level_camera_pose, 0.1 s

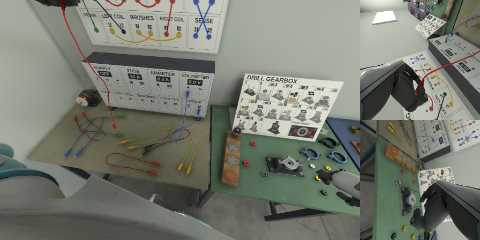R 468 456 104, 35 92 19, -47 0 88, 11, tips 18 28 106, 17 66 108, 6 43 74. L -289 78 444, -11 52 84, -99 -1 -13, 1, tips 17 -35 106, 18 -57 108, 7 -45 62. Base. Head 21 51. Camera 619, 0 77 64, 100 0 0
R617614276535592519453500588011t500500500i500500500m500500500 L428520361489552584401499487001t500500500i500500500m500500500 B500500500 E500500

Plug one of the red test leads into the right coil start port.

Ri500500499 L432513361497550587400500496001t501489494i502509495
